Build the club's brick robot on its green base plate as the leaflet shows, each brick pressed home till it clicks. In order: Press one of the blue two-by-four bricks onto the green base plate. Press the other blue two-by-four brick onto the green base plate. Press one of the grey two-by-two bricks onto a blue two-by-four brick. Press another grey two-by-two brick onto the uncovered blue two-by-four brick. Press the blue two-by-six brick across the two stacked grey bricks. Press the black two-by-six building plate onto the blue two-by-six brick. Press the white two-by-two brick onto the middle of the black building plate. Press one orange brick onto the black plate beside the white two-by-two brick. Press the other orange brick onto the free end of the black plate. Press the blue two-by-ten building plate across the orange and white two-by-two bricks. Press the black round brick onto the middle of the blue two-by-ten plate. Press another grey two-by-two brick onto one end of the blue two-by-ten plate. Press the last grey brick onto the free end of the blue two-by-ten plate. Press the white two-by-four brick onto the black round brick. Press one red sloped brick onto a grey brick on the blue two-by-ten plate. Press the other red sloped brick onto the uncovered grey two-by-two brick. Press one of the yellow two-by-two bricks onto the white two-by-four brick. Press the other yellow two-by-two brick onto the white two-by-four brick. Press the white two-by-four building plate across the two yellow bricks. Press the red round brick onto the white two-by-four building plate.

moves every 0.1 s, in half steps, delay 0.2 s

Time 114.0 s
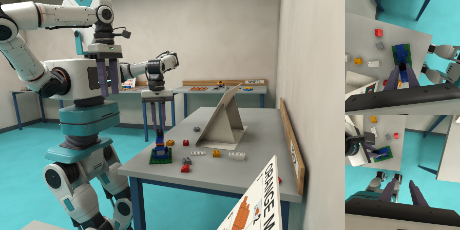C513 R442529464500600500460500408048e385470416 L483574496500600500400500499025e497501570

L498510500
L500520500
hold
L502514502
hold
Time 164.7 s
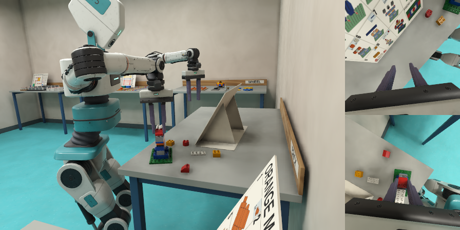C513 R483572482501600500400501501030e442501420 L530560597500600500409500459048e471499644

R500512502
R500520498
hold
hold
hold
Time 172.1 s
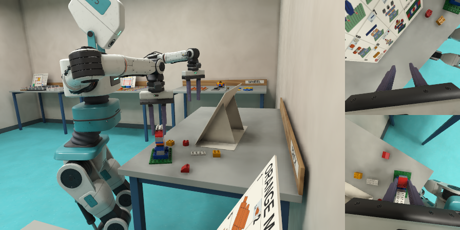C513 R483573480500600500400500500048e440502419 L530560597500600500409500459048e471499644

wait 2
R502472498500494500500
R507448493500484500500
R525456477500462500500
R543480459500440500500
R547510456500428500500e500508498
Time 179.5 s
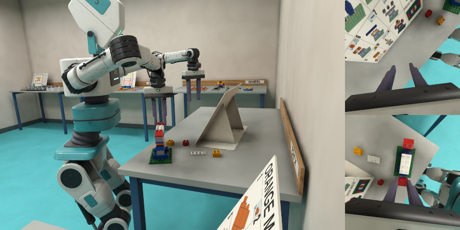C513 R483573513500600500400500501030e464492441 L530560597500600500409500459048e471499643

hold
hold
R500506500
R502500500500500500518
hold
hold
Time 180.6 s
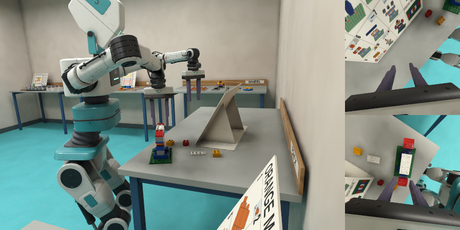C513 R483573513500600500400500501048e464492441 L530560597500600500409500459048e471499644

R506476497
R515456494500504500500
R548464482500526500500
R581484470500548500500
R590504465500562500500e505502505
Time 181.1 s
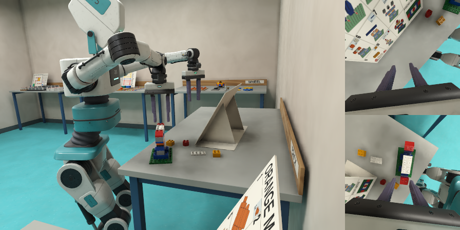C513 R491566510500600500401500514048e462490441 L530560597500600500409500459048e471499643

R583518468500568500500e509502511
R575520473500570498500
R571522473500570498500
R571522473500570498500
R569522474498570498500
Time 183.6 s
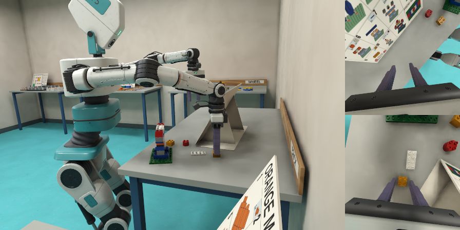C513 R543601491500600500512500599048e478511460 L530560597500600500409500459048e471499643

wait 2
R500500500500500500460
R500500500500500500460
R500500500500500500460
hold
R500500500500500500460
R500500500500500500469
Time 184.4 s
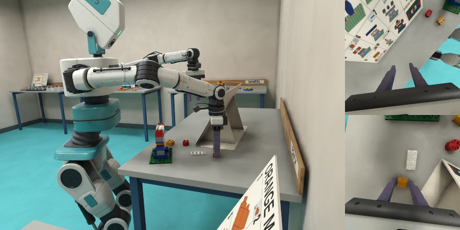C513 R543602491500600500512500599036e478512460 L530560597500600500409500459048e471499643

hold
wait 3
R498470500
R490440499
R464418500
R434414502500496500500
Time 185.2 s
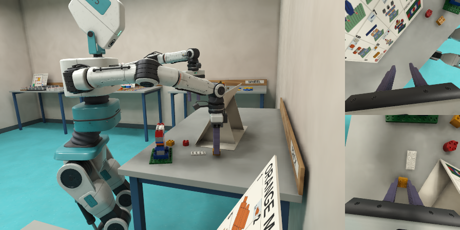C513 R542595491500600500512500599030e477508458 L530560597500600500409500459048e471499643

R418424504500474502500
R414442504500448504500
R422460503498432504500
R432470502500424502500e467480464
R438474501500422502500
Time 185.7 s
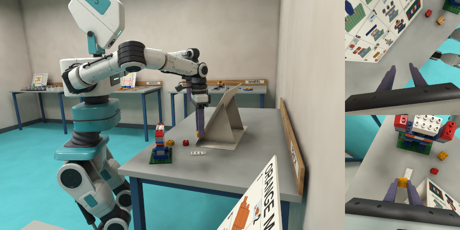C513 R522577491501600500479501598030e466495443 L530560597500600500409500459048e471499643

R442474503500422502500
R446474502500422502500
R446476502500424502500
R442476503500424502500
R438472503500424502500e473492477
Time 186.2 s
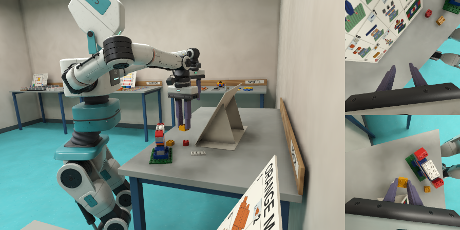C513 R506570492501600500418500557030e458493434 L530560597500600500409500459048e471499643

R428470503498426500500e467488476
R420470504500434500500
R428482503500460502500
R446498502
R472512501
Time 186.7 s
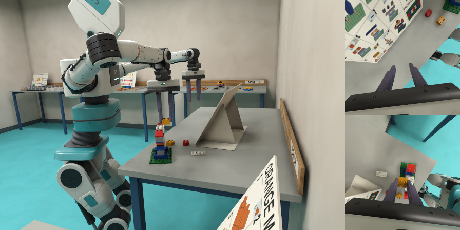C513 R485563493501600500400501499030e449492427 L530560597500600500409500459048e471499643

R490518501
R500516500
R502508500
R500504500
hold
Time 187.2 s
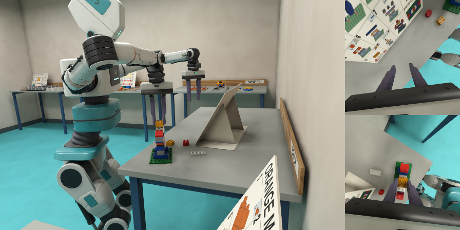C513 R483566493500600500400500500030e449493426 L530560597500600500409500459048e471499643

hold
hold
R500504500
R500508500
R498508498
hold
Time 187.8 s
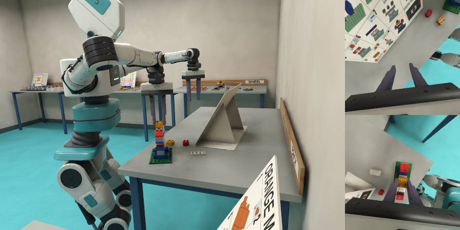C513 R483567493500600500400500500030e449494426 L530560597500600500409500459048e471499643

R500502500
R500500504
R502502502
R504502500500498500500
R502510498
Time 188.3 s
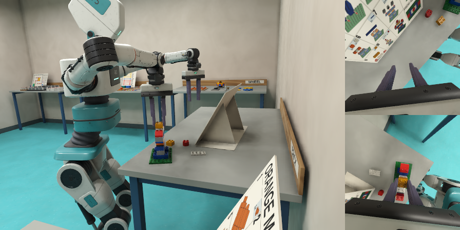C513 R483567493500600500400500500030e449494426 L530560597500600500409500459048e471499643

R500518498
hold
hold
R500506500
R500500500500500500518
hold
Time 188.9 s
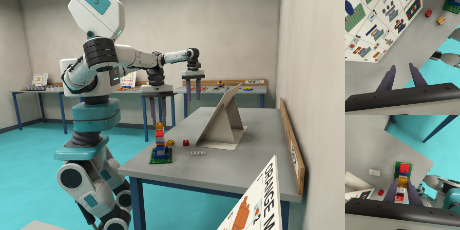C513 R483568493500600500400500499030e449494426 L530560597500600500409500459048e471499643

hold
R500498500
hold
hold
hold
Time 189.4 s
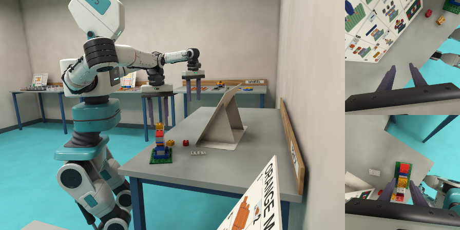C513 R483568493500600500400500499048e449494426 L530560597500600500409500459048e471499643

R501474508500502500500
R505454522500508500500e511468521
R515466561500528500500e540458550
R526494598500548502500e570462580
R530522613500558502500e578474599
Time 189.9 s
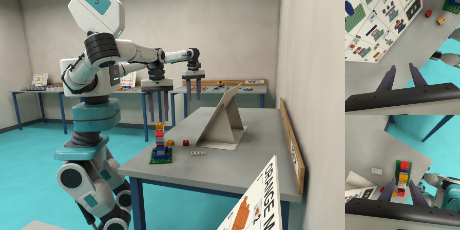C513 R485562499501600500400501509048e453489431 L530560597500600500409500459048e471499643

R527540612500556500500
R524562600500536498500
R522580586502516498500
R515598559
R510606533
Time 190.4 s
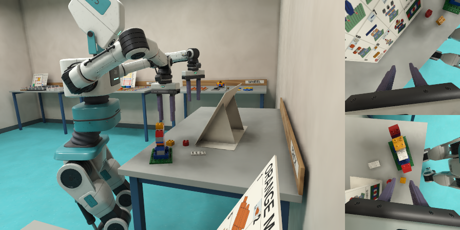C513 R491575528500600499412500547048e472488458 L530560597500600500409500459048e471499643

R504590514e521540524
R500564504
R500536500
R502518498
R502506500
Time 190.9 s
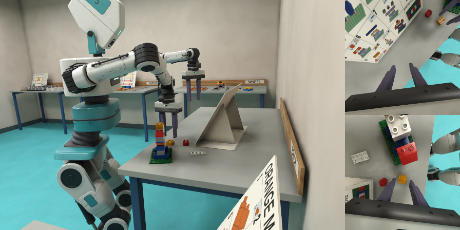C513 R493595532500600500412500547048e478498465 L530560597500600500409500459048e471499644

R500502500
hold
hold
R500518500
R500532500
R500530500
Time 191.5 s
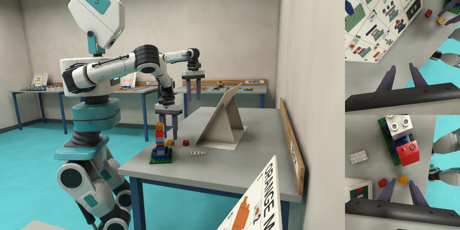C513 R493596532500600500412500547048e478499465 L530560597500600500409500459048e471499644

R500518500
R500510500
hold
hold
R500498500500500500460
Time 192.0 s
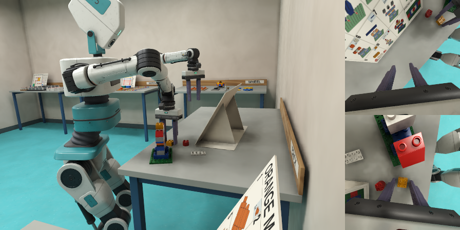C513 R493602532500600500412500547048e479502466 L530560597500600500409500459048e471499644

R500498500500500500460
R500500500500500500460
hold
hold
R500500500500500500469
hold
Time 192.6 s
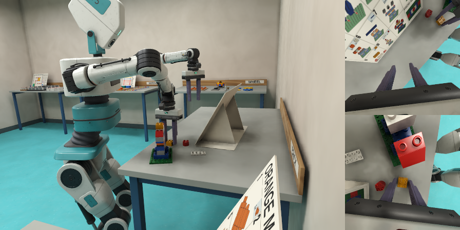C513 R493602532500600500412500547031e479502466 L530560597500600500409500459048e471499644

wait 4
R500474500
R500444500500496500500
R500414498500488500500
R498396496500478500500
R494388487498470500500
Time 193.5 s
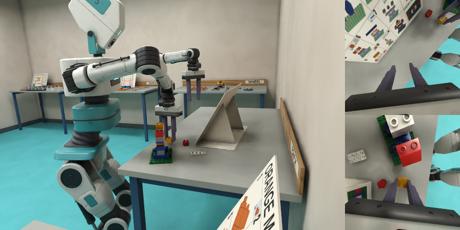C513 R493594532500600500410500545030e477496463 L530560597500600500409500459048e471499644

R491390475498466502500e470452467
R484404452500464502500e460460448
R477422426500464502500
R471444407498468500500
R468468399498476500500
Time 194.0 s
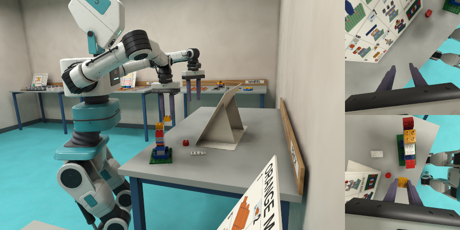C513 R490565524501600501401501515030e466485450 L530560597500600500409500459048e471499644

R473492413498486502500
R480512434
R490524465
R497528490e497506494
R500526500
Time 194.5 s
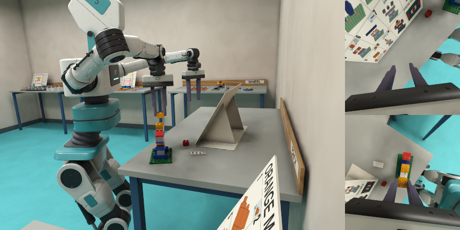C513 R483561501500600500400500500030e454489432 L530560597500600500409500459048e471499644

R500520500
R500514500
R500508500
R500504500
hold
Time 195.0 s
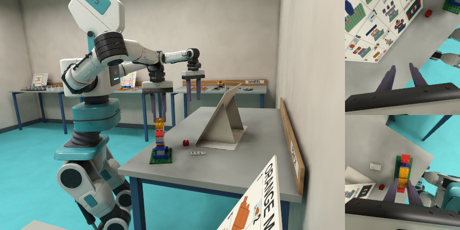C513 R483566501500600500400500500030e455490432 L530560597500600500409500459048e471499643

hold
R500506498
R500510496
R500508496
hold
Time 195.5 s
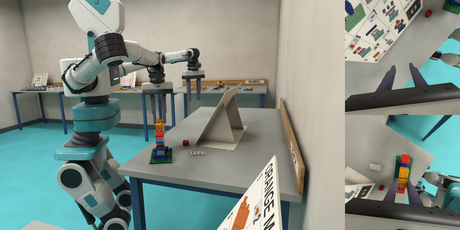C513 R483567501500600500400500500030e455491432 L530560597500600500409500459048e471499643

R500502498
R502502500
R502502502
R500504504
R500512502
R500518500
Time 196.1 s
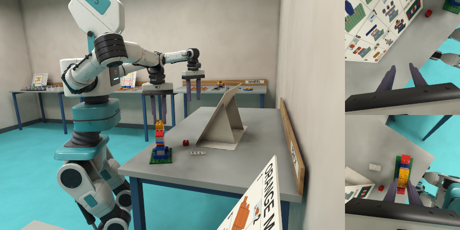C513 R483568501500600500400500500030e455491432 L530560597500600500409500459048e471499643

R500518498
hold
hold
R500506498
R500500498500500500518
hold
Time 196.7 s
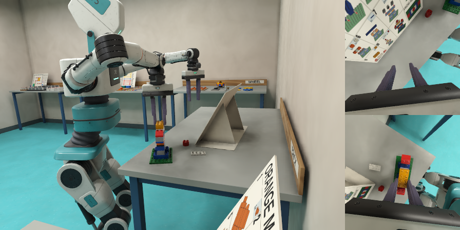C513 R483568501500600500400500500030e455492432 L530560597500600500409500459048e471499644

hold
hold
hold
hold
hold
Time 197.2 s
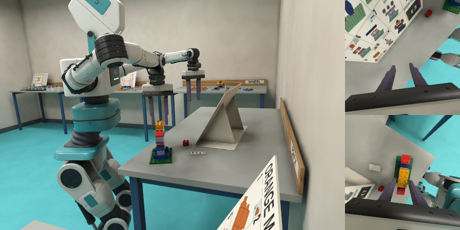C513 R483569501500600500400500500048e455492432 L530560597500600500409500459048e471499643

hold
R502472502500502500500
R510448501500510500500
R540456497500534500500e501476512
R572480493500558500500e515482522
R582504494500570500500e523494525
R574522495500574500500e525504523
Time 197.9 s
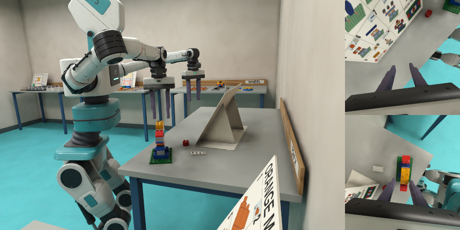C513 R489560500500600500402500518048e456488435 L530560597500600500409500459048e471499643

R566530494500574498500e525506523
R562534495500572498500e525508523
R560538495500572498500e525510525
R558542495500574498500e525514525
R556550495500574498500e525518525
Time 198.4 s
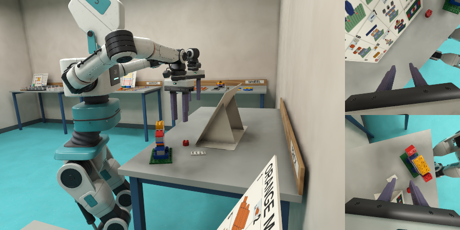C513 R510568499499600500442500582048e463489442 L530560597500600500409500459048e471499644

R554560496500572498500e527524527
R544578497500564498500e527532525
R534590498500550498500e525538521
R518578498500528498500e518534514
R506556499
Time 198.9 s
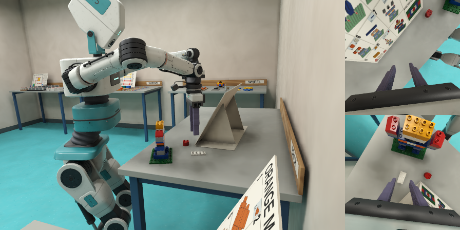C513 R523587498499600500501500600048e471497449 L530560597500600500409500459048e471499644

R500532500
R498518500
hold
R500502500
hold
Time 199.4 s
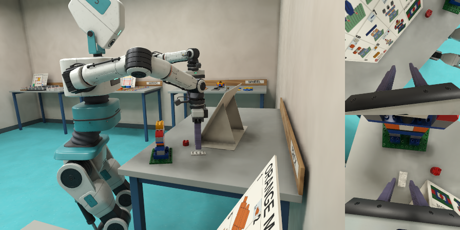C513 R524596498500600500505500600048e472501450 L530560597500600500409500459048e471499644

hold
R500520500
R500538500
R500532500
R500514500
R500504500
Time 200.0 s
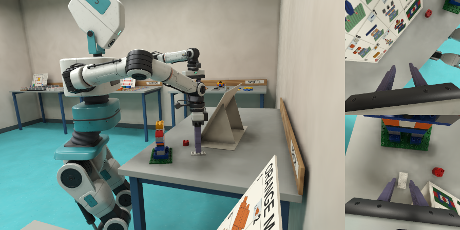C513 R524601498500600500505500600048e473504451 L530560597500600500409500459048e471499644

hold
R500500500502500500460
R500500502500500500460
R500500500500500500460
R500500500
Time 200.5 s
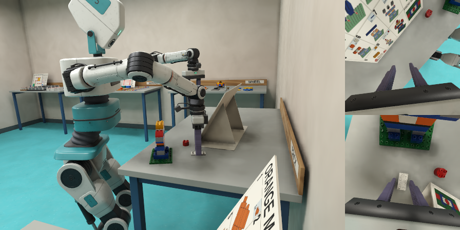C513 R524602498500600500505500600048e473505451 L530560597500600500409500459048e471499644

R500500500500502500462
hold
R500500500500500500500
hold
hold
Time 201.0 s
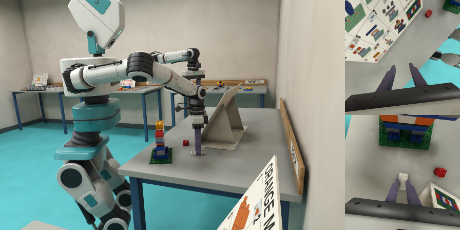C513 R524602498500600500506500600025e473505451 L530560597500600500409500459048e471499644

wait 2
R500472500500498500500
R498444500500490500500
R486422500500466500500
R474412499500444502500
R466418500500432502500
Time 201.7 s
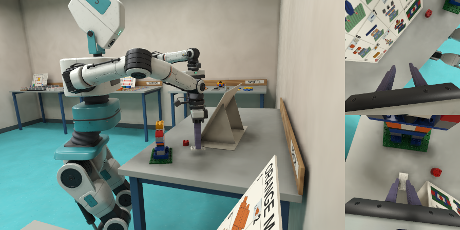C513 R522589498501600500487500599025e471500448 L530560597500600500409500459048e471499644

R458432499500428502500e473464477
R453442498498428500500e473470477
R451448498498428500500e473482473
R447454498500428502500e473486473
R443456499500428504500
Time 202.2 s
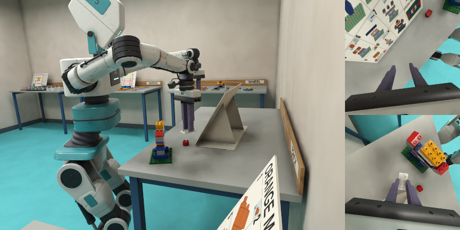C513 R511572497501600500432501573025e463491441 L530560597500600500409500459048e471499644

R441454499500426502500
R436452500500428502500
R423450499500434502500
R417452498498444500500
R433480498498468502500e471492477
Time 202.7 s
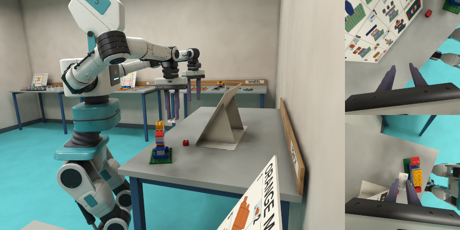C513 R494559497501600500401501514025e454489432 L530560597500600500409500459048e471499643

R458512499500490502500e484500488
R482524500
R494522501
R500516500
R500510500
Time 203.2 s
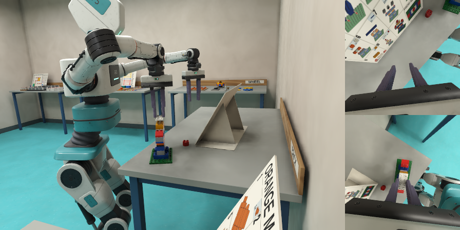C513 R483560497500600500400500500025e450489429 L530560597500600500409500459048e471499643

hold
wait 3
R502500500
hold
hold
R500500502
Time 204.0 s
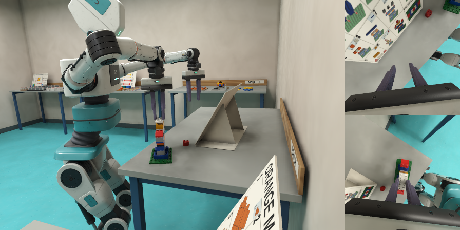C513 R483561497500600500400500500025e450490429 L530560597500600500409500459048e471499643

hold
hold
R500506500
R500510498
R500508498
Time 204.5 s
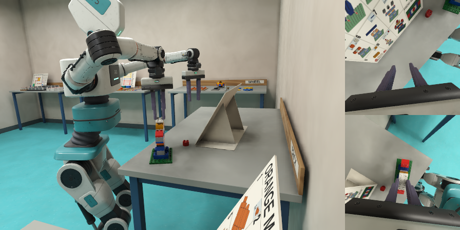C513 R483562497500600500400500500025e451490429 L530560597500600500409500459048e471499643

R500504498
R498502500
R498502502
R500502502
R504504502
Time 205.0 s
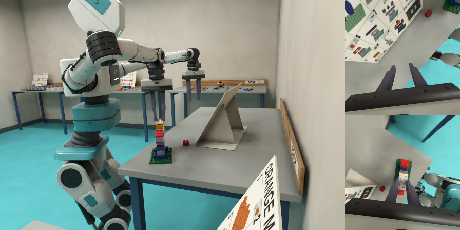C513 R483563497501600500400501500025e451490429 L530560597500600500409500459048e471499643

R502516500
R500528500
R500528498
hold
hold
